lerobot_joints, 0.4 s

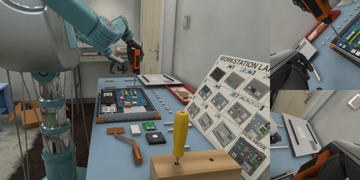R joints 49 2 -71 91 19 -75 41, 436 107 196, 5 -1 -100, 83 56 3, 36, tips 16 19 125, 20 70 125, 4 71 125. L joints 9 56 -50 121 7 -57 61, 352 246 90, 1 0 -100, -100 10 -1, 28, tips 16 -17 107, 16 -77 108, 6 -43 74. Torso joints 465. Base. Camera 261 -908 348, 16 94 -30, 99 -17 0
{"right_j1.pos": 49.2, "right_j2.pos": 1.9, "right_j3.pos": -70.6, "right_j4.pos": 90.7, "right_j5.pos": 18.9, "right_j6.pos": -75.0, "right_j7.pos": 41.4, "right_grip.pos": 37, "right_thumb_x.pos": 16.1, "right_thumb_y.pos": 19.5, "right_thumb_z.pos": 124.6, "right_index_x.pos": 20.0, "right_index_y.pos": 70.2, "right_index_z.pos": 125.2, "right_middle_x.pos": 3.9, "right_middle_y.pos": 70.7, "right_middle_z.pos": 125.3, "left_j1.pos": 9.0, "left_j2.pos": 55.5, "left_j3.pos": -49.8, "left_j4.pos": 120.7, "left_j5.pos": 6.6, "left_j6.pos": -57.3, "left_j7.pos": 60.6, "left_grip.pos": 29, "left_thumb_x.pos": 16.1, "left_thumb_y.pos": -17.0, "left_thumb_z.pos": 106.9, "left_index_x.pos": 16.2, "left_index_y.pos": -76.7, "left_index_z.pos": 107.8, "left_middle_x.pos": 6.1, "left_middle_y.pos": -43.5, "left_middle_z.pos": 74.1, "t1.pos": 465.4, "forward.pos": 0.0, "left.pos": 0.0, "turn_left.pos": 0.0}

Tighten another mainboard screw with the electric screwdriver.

{"right_j1.pos": 49.1, "right_j2.pos": -0.9, "right_j3.pos": -69.8, "right_j4.pos": 85.0, "right_j5.pos": 15.2, "right_j6.pos": -75.2, "right_j7.pos": 45.5, "right_grip.pos": 22, "right_thumb_x.pos": 16.1, "right_thumb_y.pos": 48.5, "right_thumb_z.pos": 115.6, "right_index_x.pos": 19.9, "right_index_y.pos": 50.2, "right_index_z.pos": 119.2, "right_middle_x.pos": 4.9, "right_middle_y.pos": 60.7, "right_middle_z.pos": 122.3, "left_j1.pos": 9.0, "left_j2.pos": 55.5, "left_j3.pos": -49.8, "left_j4.pos": 120.7, "left_j5.pos": 6.5, "left_j6.pos": -57.2, "left_j7.pos": 60.7, "left_grip.pos": 29, "left_thumb_x.pos": 16.1, "left_thumb_y.pos": -16.7, "left_thumb_z.pos": 106.9, "left_index_x.pos": 16.3, "left_index_y.pos": -77.1, "left_index_z.pos": 108.0, "left_middle_x.pos": 6.1, "left_middle_y.pos": -44.0, "left_middle_z.pos": 73.5, "t1.pos": 465.7, "forward.pos": 0.1, "left.pos": 0.0, "turn_left.pos": 0.0}
